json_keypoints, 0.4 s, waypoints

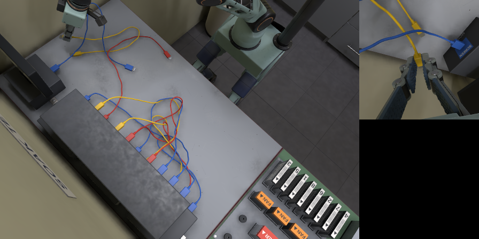R 634 -397 937, 27 -30 -92, 75 66 0, 13. Base. Camera 851 229 1786, -31 -15 -94, -69 71 12
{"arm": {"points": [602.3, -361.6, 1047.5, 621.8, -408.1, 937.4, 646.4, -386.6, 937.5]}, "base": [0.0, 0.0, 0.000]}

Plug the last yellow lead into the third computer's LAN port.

{"arm": {"points": [586.9, -249.5, 1042.5, 639.4, -281.7, 939.1, 647.1, -263.2, 939.1]}}
